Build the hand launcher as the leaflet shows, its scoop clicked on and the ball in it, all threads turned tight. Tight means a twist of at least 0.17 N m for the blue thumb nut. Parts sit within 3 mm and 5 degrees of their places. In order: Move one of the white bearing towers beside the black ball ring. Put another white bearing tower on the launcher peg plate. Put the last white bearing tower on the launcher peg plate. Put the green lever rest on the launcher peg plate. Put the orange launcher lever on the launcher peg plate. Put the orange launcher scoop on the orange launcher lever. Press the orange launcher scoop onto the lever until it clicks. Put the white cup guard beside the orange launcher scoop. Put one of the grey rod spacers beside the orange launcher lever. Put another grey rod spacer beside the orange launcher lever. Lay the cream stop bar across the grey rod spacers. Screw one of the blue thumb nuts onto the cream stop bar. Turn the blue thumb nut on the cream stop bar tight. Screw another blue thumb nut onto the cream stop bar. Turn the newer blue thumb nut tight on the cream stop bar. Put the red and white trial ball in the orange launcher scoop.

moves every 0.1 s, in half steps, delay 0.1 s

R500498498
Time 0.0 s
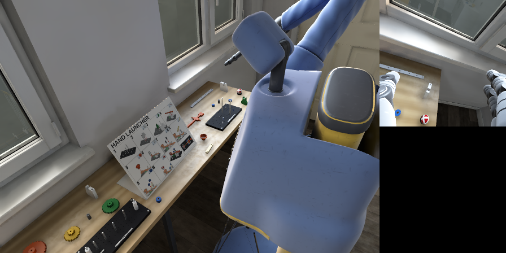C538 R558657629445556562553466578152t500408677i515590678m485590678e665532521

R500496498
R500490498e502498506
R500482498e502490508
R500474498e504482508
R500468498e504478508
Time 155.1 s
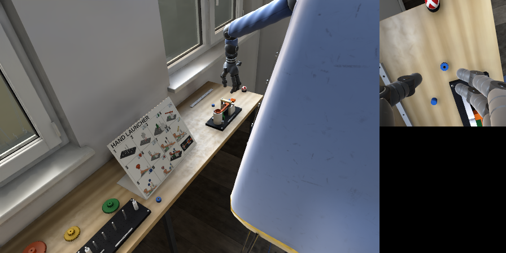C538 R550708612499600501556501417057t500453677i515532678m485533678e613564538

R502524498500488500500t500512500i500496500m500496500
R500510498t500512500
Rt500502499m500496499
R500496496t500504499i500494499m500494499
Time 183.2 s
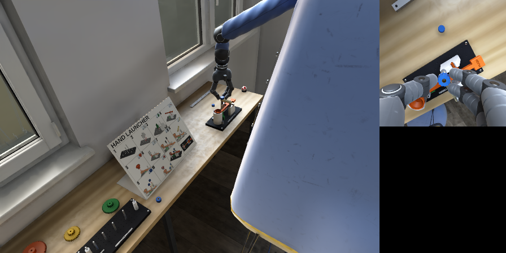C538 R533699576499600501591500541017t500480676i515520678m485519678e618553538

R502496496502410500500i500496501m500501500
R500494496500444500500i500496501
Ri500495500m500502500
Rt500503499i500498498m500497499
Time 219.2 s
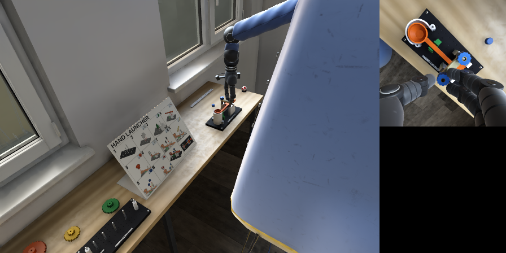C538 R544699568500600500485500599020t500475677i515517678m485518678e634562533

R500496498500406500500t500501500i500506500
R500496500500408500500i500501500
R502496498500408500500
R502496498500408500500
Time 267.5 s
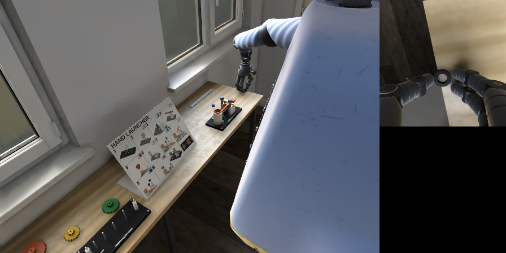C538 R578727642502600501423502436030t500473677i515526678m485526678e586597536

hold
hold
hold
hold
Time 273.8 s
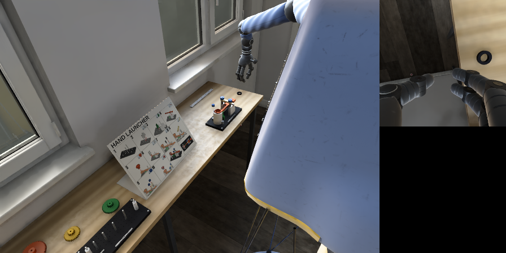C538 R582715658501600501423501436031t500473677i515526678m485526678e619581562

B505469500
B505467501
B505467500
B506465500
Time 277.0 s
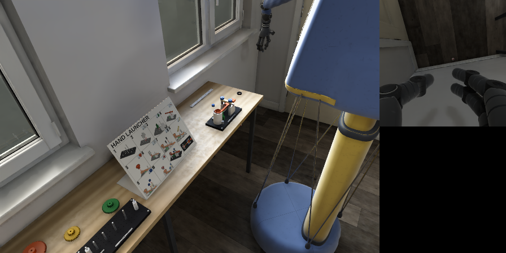C538 R642715782501600501424501435031t500473677i515526678m485526678e680580686

B505469500
B505470500
B505472500
B504473500
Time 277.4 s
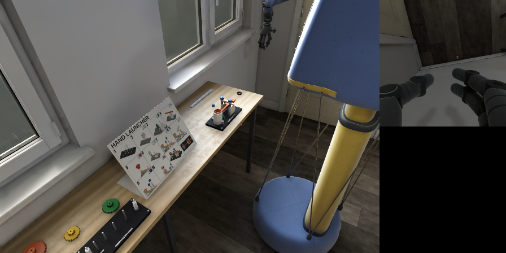C538 R648715795501600501424501435031t500473677i515526678m485526678e686580699

B504475500
B504476500
B504477500
B503479501
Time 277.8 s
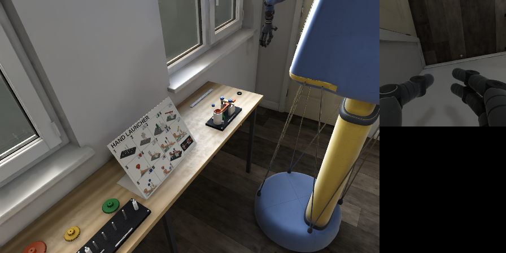C538 R653715805501600501424501435031t500473677i515526678m485526678e692580709

B503481500
B503483500
B502484500
B502486500
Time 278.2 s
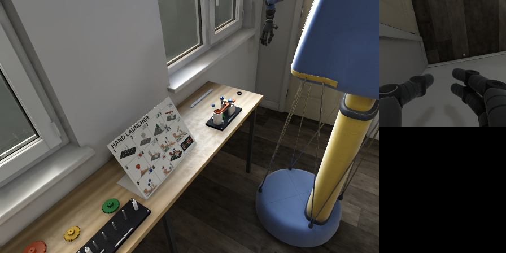C538 R657715812501600501424501435031t500473677i515526678m485526678e695580717

B502488500
B502490500
B501492500
B501494500
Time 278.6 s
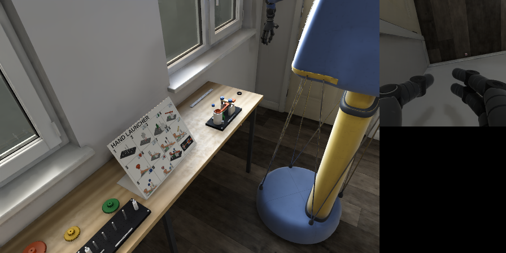C538 R659715817501600501424501435031t500473677i515526678m485526678e698580722

B501495501
hold
hold
hold
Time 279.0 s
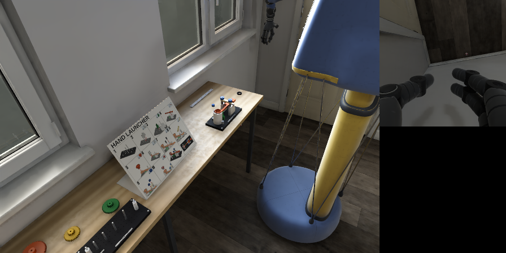C538 R660715818501600501424501435031t500473677i515526678m485526678e698580724

R492510486502500502500t500497500i500502500m500503500
R482530476504498502500t500492500i500508500m500508500
R472548468504496504500
R461560463504496506500
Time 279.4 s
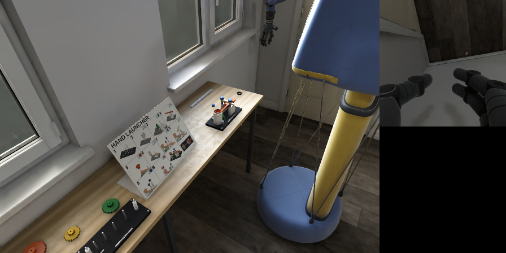C538 R657720815500600503424501434040t500468677i515530678m485530678e700582724

R455574455506496506500
R449580451508496508500
R447582449508496508500
R445586449508494508500
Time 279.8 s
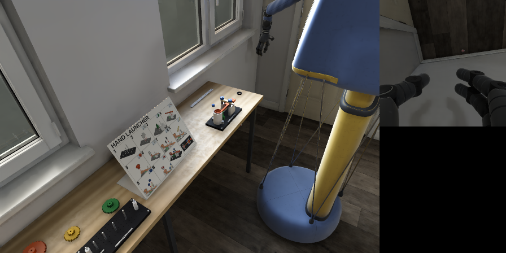C538 R646738806495600506427501432046t500465677i515534678m485534678e701589722

R443586451510494510500e478552490
R441586451510496510500
R441584453508496508500
R439586453508494508500
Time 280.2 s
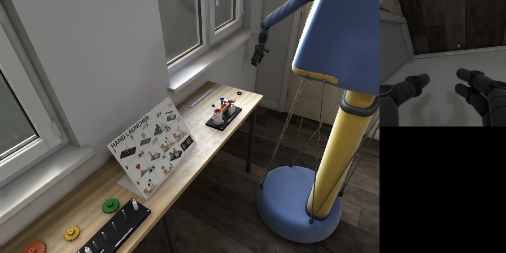C538 R633758796489599512429501430046t500465677i515534678m485534678e698599720

R439584455510494508500
R441584455510496508500
R439584455508496508500
R441584457510496508500
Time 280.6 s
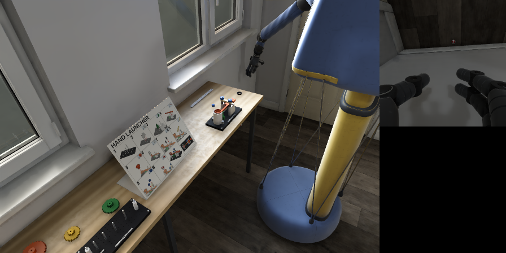C538 R620778786484597517432501427046t500465677i515534678m485534678e690612716

R447574461510496508500e446568469
R458560469508496506500
R466540477506496504500
R478528482504498504500
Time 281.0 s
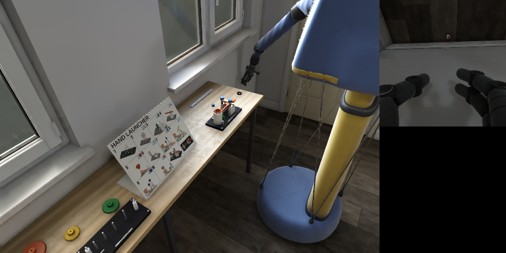C538 R609794779479596521434502425046t500465677i515534678m485534678e679625710

R490512490
hold
hold
hold
R500496498
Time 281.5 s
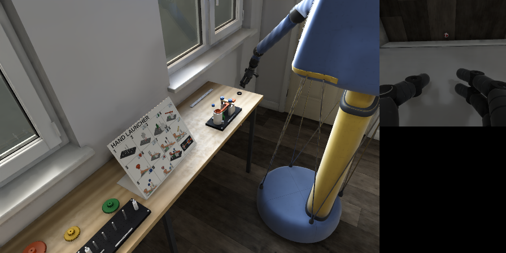C538 R607797777478595522434502425046t500465677i515534678m485534678e677629708

R500500498
R500504498e488520494
R500510498e490526494
R502518498e490532494
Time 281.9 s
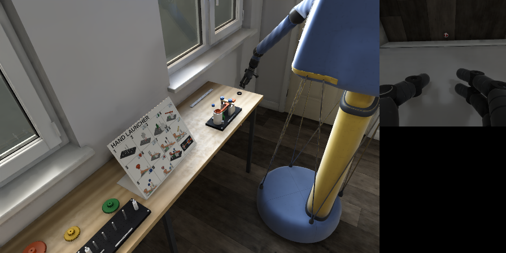C538 R606798777478595522434502425046t500465677i515534678m485534678e677630708

R500524498e490538494
R500530498e490546494
R500534498e488550494
R500540498e486554490
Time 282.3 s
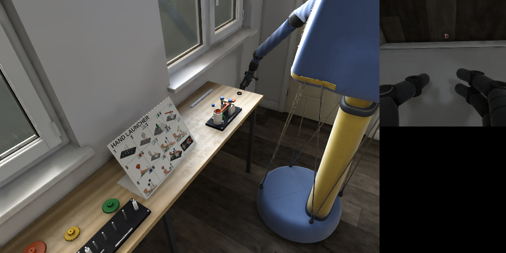C538 R607805777478595522434502425046t500465677i515534678m485534678e677637708

R500546498e482560488
R502546498e484560488
R502538498e490552492
R502536498e490552492
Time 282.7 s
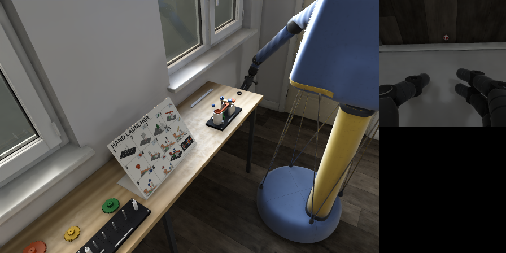C538 R606816777478595522434502425046t500465677i515534678m485534678e675647707

R502532498e490548494
R500532498e488548494
R500536500e488550492
R500538498e488554492
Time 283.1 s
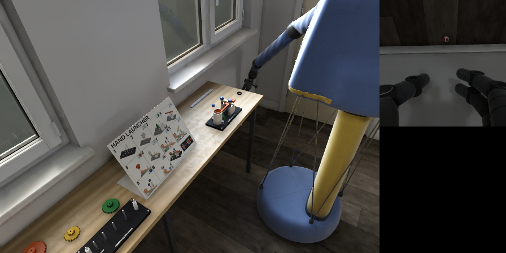C538 R606825777478595522434502425046t500465677i515534678m485534678e676656707

R502534498e492550494
R502532498e492546494
R500532498e490548494
R500532498e490548494
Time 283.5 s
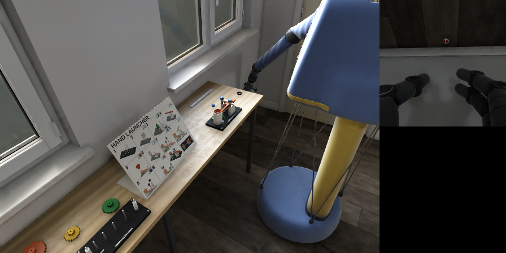C538 R607833777478595522434502425046t500465677i515534678m485534678e676665707

R500534498e490548494
R500538498e488552492
R500538498e488552492
R500534498e490550494
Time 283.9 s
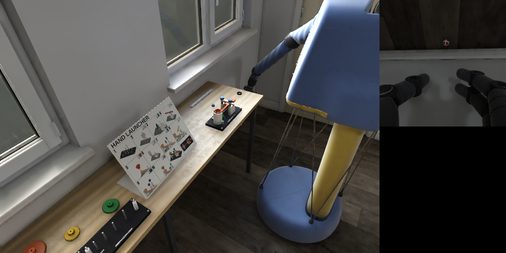C538 R606842777478595522434502425046t500465677i515534678m485534678e675674707

R502534500e492548494
R502538498e490552492
R500538498e490552492
R500538498e488552492
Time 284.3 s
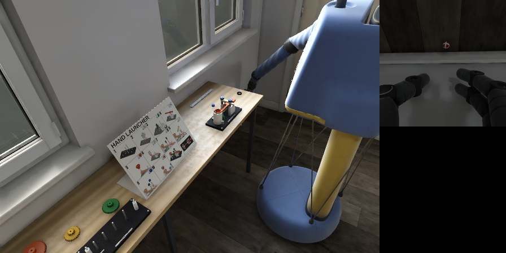C538 R607852777478595522434502425046t500465677i515534678m485534678e676683707

R500536500e490550494
R500538498e490552494
R502536498e492550494
R500536498e490550492
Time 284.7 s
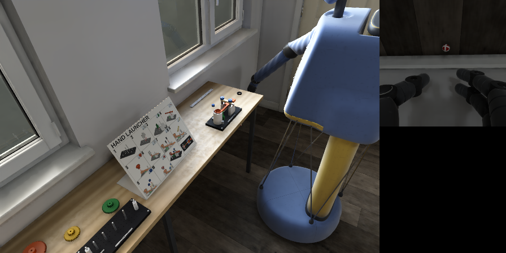C538 R607861777478595522434502425046t500465677i515534678m485534678e675692707

R500534500e490548494
R500534498e492550494
R502536500e492550492
R500536498e490550492
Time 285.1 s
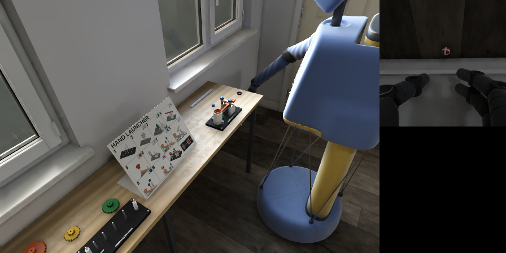C538 R607870777478595522434502425046t500465677i515534678m485534678e676701707

R500534498e490548494
R500534498e490548494
R500534500e490550494
R500536500e492550494
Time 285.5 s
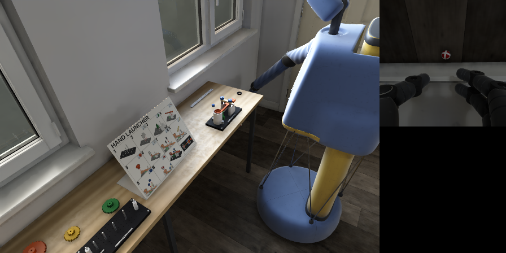C538 R607877777478595522434502425046t500465677i515534678m485534678e675710707

R502536498e492550494
R500536498e490550492
R500536500e490550492
R500534498e492550494
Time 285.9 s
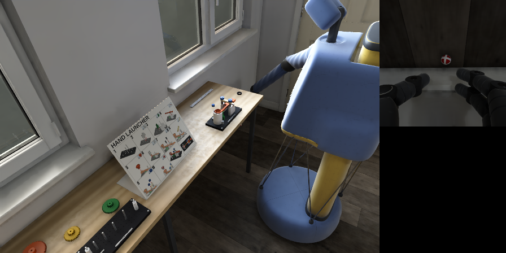C538 R606887777478595522434502425046t500465677i515534678m485534678e675719707

R502530500e494544496
R500526500e496540500
R500520498e498534500
R500512498e496526498
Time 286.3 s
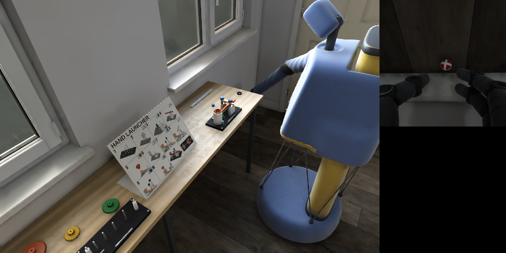C538 R607895777478595522434502425046t500465677i515534678m485534678e676727707

R498506500e490520494
Re488516492
R500498500
hold
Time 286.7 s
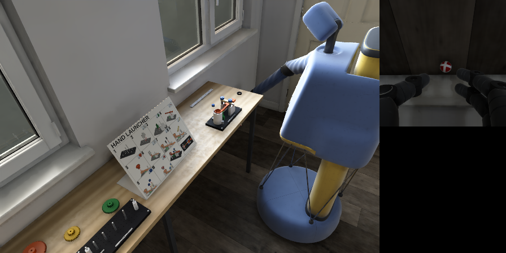C538 R607897777478595522434502425046t500465677i515534678m485534678e677729708

hold
hold
R500500498
R500514498e492528494
R500530500e492544494
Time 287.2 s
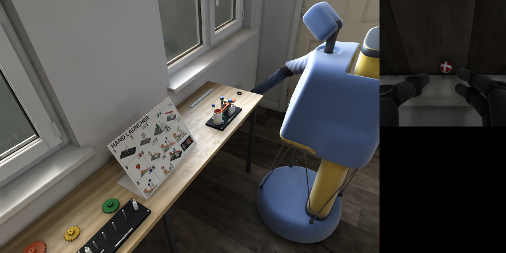C538 R607897777478595522434502425046t500465677i515534678m485534678e676730708

R500536498e494548496
R500528500e494542496
R500514500e494528494
hold
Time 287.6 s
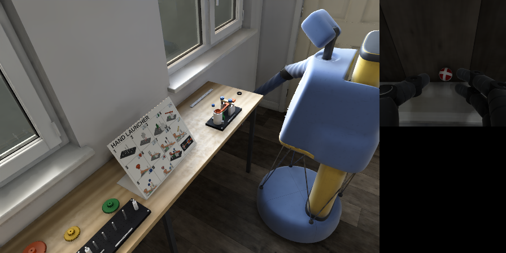C538 R607905777478595522434502425046t500465677i515534678m485534678e677737708

hold
hold
hold
R500500500
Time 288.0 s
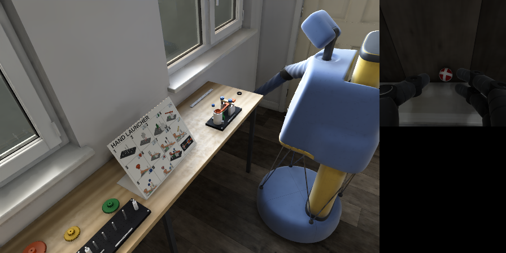C538 R606905777478595522434502425046t500465677i515534678m485534678e677738708

R490516506
R480532510
R480536508
R490530506
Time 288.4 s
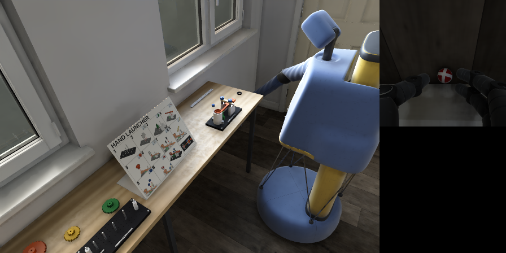C538 R603911779478595522435502424047t500465677i515534678m485534678e670743704

R496518504
R498508502
hold
hold
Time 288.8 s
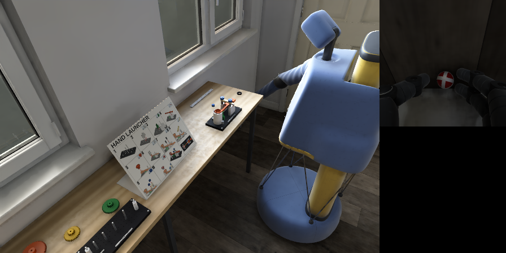C538 R602915780478595522435502424047t500465677i515534678m485534678e663750698

R502496498
hold
R500496498t500504500i500496500m500496500
Rt500505500i500495500m500495500
Rt500505500i500495500m500495500
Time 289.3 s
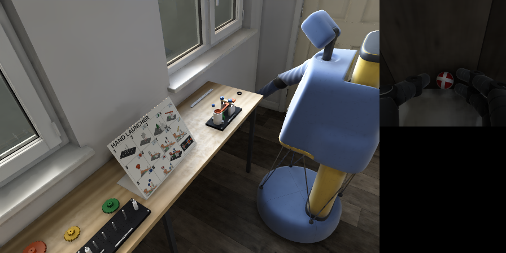C538 R602915780478595522434502425043t500466677i515533678m485532678e662750698

Rt500505500i500495500m500495500
Rt500505500i500495500m500495500
Rt500505500i500495500m500495500
Rt500505500i500495500m500495500
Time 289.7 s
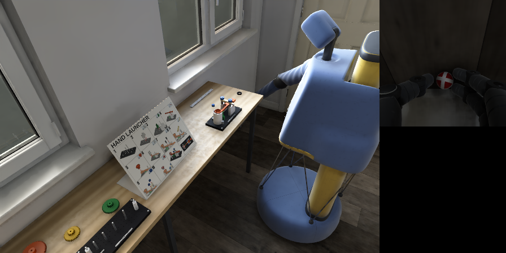C538 R602915780478595522434502425031t500473676i515526678m485526678e662750698

Rt500505500i500495500m500495500
Rt500505500i500495500m500495500
Rt500499500i500495500m500500499
Rt500502499i500499499m500498499
